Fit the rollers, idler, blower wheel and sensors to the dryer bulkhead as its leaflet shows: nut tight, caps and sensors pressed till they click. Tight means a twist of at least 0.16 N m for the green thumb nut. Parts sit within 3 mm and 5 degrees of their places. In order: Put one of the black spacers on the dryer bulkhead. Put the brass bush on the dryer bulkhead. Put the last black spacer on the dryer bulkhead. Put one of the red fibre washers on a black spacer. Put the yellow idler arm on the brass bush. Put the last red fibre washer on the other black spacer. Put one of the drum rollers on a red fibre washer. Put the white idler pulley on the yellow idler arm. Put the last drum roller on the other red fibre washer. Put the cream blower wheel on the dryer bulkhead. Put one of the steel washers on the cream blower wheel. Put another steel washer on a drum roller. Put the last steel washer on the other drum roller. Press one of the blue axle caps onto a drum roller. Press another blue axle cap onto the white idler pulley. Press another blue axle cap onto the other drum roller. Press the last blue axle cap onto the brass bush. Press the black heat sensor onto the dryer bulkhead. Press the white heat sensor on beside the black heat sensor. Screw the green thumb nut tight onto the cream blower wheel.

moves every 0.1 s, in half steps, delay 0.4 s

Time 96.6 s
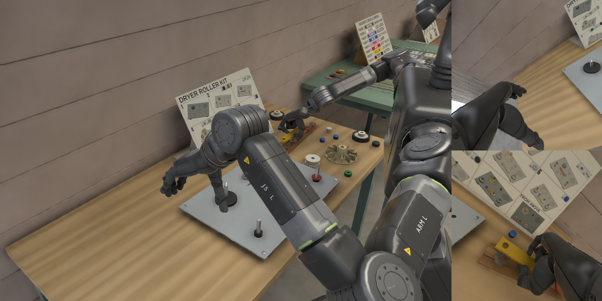C531 R563684576500600501424500565011t518528607i518564608m506545562r490542556l478541551e655611581 L484617398500600500582500443096t515512623i521394624m504394625r487393622l472396602e548608333

R464490386
R468490384
R471488385
R479488382501500499500e399564436
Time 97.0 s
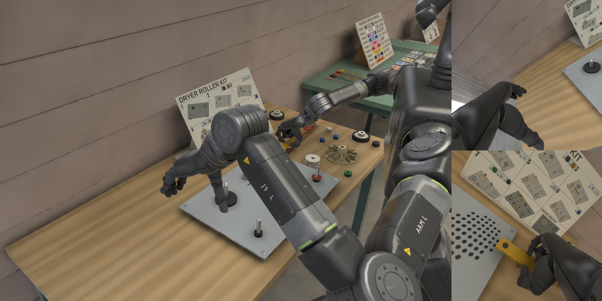C531 R556682554501600501424500565011t518528607i518564608m506545562r490542556l478541551e643628579 L484617398500600500582500443096t515512623i521394624m504394625r487393622l472396602e548608333

R486490384e403554432
R493490399e418542437
R497492415e428520453
R499492424499498499500e408464487
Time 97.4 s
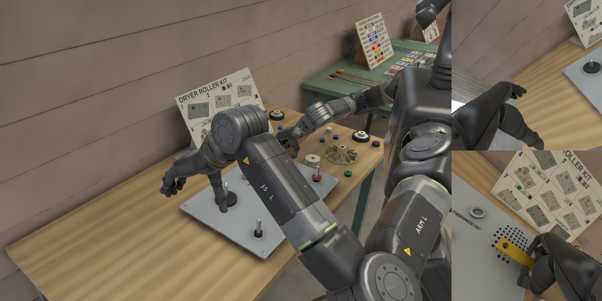C531 R550680531501600501424500565011t518528607i518564608m506545562r490542556l478541551e625644569 L484617398500600500582500443096t515512623i521394624m504394625r487393622l472396602e548608333

R500492421e373406505
R500492418e356380490
R501492408e356386458
R503492398e369406423
